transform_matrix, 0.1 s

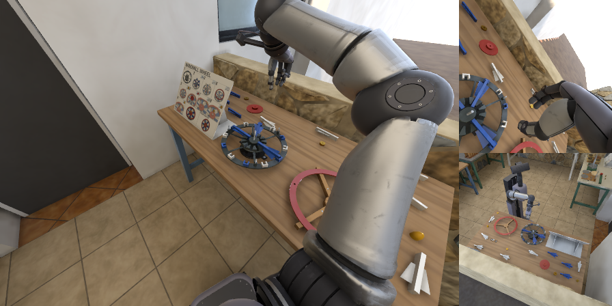R 516 -391 335, -4 0 -100, 35 -94 -1, 32, tips 13 17 104, 19 61 105, 5 62 106, -9 34 55. Base. Head -26 46. Camera 123 -37 536, 63 -30 -72, -43 -90 0
matrix: 0.936 0.349 -0.040 0.516 0.349 -0.937 -0.005 -0.391 -0.039 -0.009 -0.999 0.335; gripper: 0.032; thumb: 0.013 0.017 0.104; index: 0.019 0.061 0.105; middle: 0.005 0.062 0.106; ring: -0.009 0.034 0.055
base: 0.000 0.000 0.000
head: -0.448 0.798

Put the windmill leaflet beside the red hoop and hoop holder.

matrix: 0.936 0.349 -0.038 0.514 0.349 -0.937 -0.005 -0.392 -0.037 -0.008 -0.999 0.336; gripper: 0.033; thumb: 0.013 0.016 0.104
base: 0.009 0.000 0.000
head: -0.447 0.798
